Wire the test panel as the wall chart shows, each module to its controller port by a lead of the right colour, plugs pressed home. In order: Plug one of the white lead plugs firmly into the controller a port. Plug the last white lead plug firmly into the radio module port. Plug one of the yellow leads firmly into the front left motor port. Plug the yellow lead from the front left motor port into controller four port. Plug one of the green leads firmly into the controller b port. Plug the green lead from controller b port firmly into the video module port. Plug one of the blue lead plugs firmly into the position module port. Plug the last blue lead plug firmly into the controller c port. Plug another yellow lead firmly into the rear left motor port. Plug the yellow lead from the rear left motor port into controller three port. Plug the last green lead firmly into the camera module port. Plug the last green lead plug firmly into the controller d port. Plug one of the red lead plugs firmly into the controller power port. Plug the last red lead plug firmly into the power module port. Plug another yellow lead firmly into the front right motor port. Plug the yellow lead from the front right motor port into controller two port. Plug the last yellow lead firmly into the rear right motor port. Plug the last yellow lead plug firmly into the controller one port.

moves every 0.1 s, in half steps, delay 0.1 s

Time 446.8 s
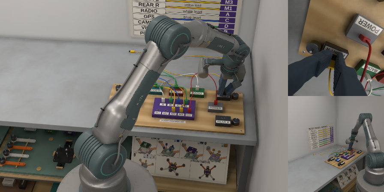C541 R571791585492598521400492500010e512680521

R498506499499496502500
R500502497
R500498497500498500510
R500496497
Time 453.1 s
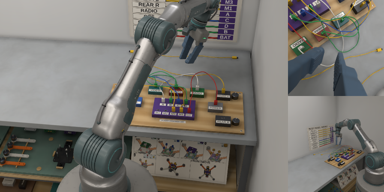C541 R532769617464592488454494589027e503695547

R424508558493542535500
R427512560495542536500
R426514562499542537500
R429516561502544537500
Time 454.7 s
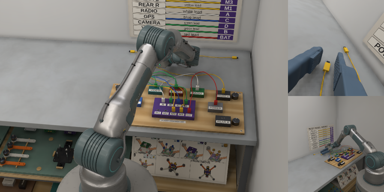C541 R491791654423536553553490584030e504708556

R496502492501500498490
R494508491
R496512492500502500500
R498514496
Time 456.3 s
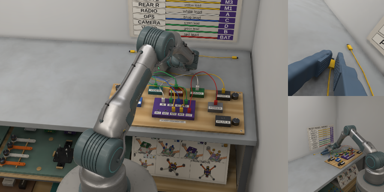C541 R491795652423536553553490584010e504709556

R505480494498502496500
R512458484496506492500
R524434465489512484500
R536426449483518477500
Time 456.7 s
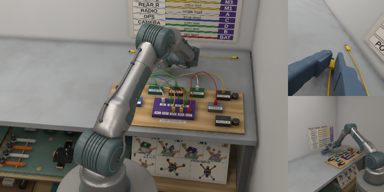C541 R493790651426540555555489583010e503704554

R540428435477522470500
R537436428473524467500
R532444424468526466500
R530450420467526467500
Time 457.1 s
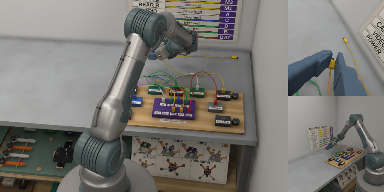C541 R501776637447563557567490574010e496681537

R526458419466526469500
R523464420465526471500
R519470422463528472500
R518474420464528475500
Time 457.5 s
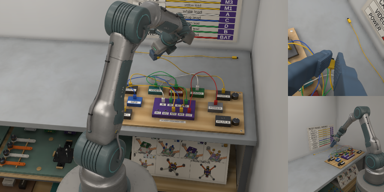C541 R506767620474585546578491561010e483666520

R516476419463526477500
R514480418461526478500
R514486415460528480500
R513490410459530481500
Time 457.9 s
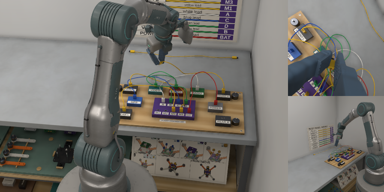C541 R510763603496597525588491547010e475660510

R511496406456532485500
R510500404455534486500
R508512403455536486500
R506526402460536490500
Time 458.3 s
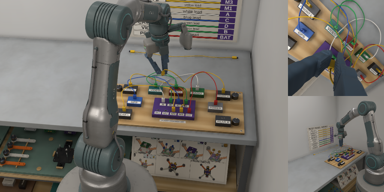C541 R512763583509599495596492527010e472658507

R504552412472536497500
R502574428487534500500
R502580454496524499500
R503572480498514499500
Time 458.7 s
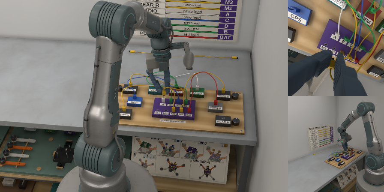C541 R513775566508597477600493504010e474659510

R505558494
R505542496
R504520498
hold
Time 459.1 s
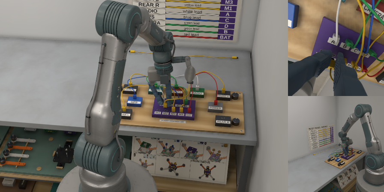C541 R515787565507597475600493500010e477662516

R498498499
hold
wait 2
R500502497497500500500
R500508497494500501500
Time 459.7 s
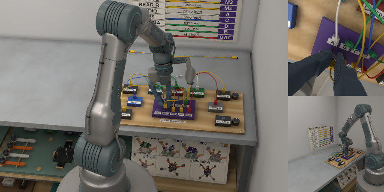C541 R515788565507597476600492500010e478663517

R501510498
R501508498
R500506497
R500504497
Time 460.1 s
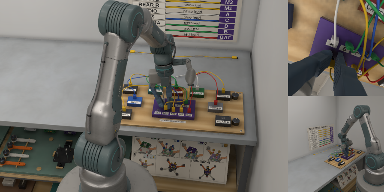C541 R515790565507596473600493500010e479664519

R500504497
hold
hold
R498502496501500498500
R498502496506500499500
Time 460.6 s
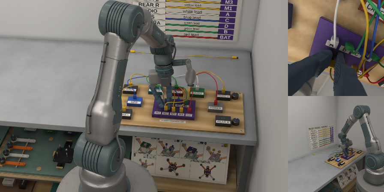C541 R515790565507596473600493500010e479664519

R498502496508500499500
R498502496507500498500
hold
hold
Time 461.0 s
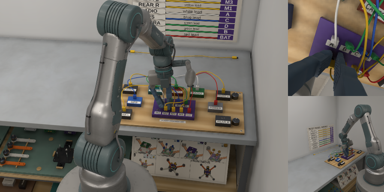C541 R515790565508597477600491500010e478663517

R500504497500494500500
R500504497502492501500
R500506497503504500500
R501506496501516498500
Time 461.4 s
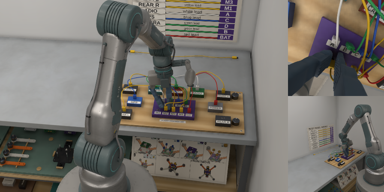C541 R515790565508597478600492503010e478663517

R500506497501508498500
R500506497500496500500
R498502499500494500500
R498498499500496500511
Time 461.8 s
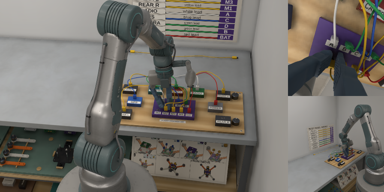C541 R515790565508597477600492499010e479663517

hold
hold
hold
hold
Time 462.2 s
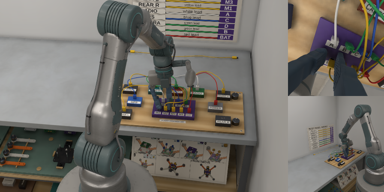C541 R515791565508597477600492500021e478663517

R501496498
R504496498503502500500
R502494497516504499500
R500492497530504500500
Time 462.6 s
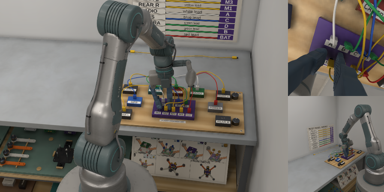C541 R516790565508598479600492499021e478663517

R498492496536506499500
R500494497537506501500
R500494497537506501500
R500492497533506500500
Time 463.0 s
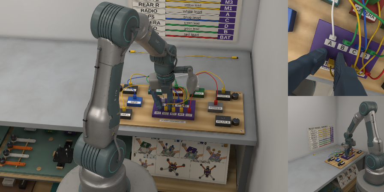C541 R516790565507600505600493493021e476659506

R497494498521504498500
R496496499
hold
hold
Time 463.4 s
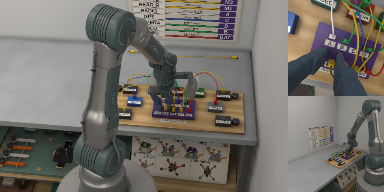C541 R515789565508598517599494490021e473656500

hold
R500498497500500500479
hold
hold
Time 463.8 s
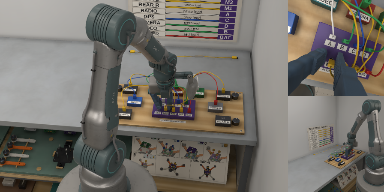C541 R515789565508598517599494490017e473657500

hold
R497496498
hold
hold
hold
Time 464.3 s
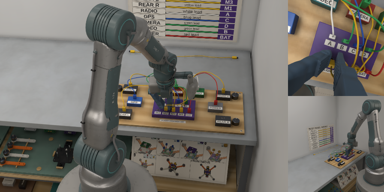C541 R515789565508598517599494490011e473656500

R497500500480502503500
R498504503464502505500
R500506503456502505500
R502506501465502503500
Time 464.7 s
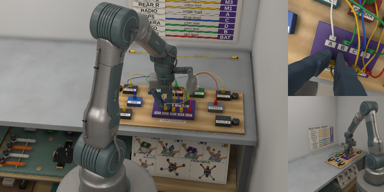C541 R515789565506600500599494490011e475658505

R500506500482500501500
R500508497498500499500
R500516497506500499500
R500526497506500499500
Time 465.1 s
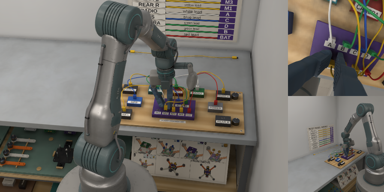C541 R515790565505599489599494490011e478661513

R500534497
R501532496504500498500
R501530496
hold
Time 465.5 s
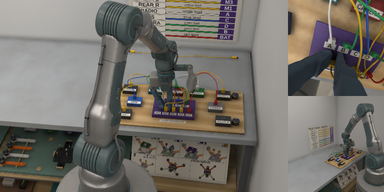C541 R515791566505599490599494490011e479661513

hold
R500514497
R498500499500500500510
R498498499500500500508
hold
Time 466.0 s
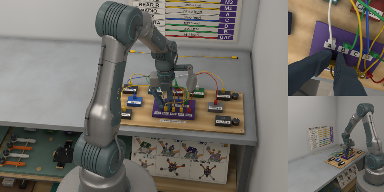C541 R515791566505599490599494490011e478661513

R497496498503500500500
hold
R500496497
R500490497
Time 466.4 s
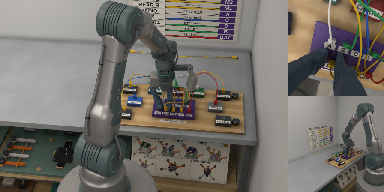C541 R515791566505599490599494490019e478661512

R500472497
R500452497
R497432498
R493418500
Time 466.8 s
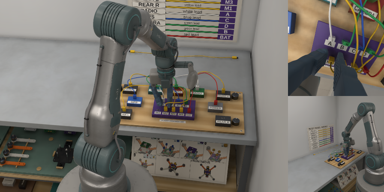C541 R516786566505599491599494490019e476660509

R479416502
R466426502
R458452503
R456476505
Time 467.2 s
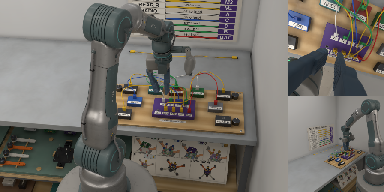C541 R512769566505599491599494490019e470656500

R470492503
R488496499
hold
hold
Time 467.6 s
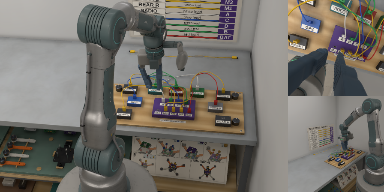C541 R506767567505599490599494490019e468655498

B500499500
B497492500
B492480500
B486466500
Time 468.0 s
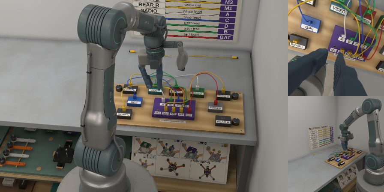C541 R506766567505599490599494490019e469655498

B482455500
B479448500
B478445500
B479448500
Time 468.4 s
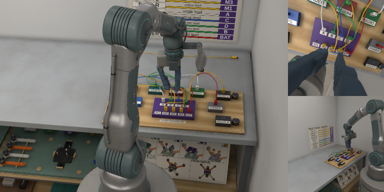C541 R526766564505599491599494490019e488655495

B482454500
B486465500
B492478500
hold
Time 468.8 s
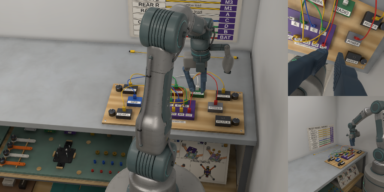C541 R547767561505599491599494490019e509655492

hold
hold
hold
hold
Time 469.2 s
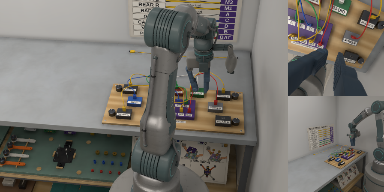C541 R548766561505599490599494490019e511655492

hold
hold
R500486500500484500500
R502478501500468500500
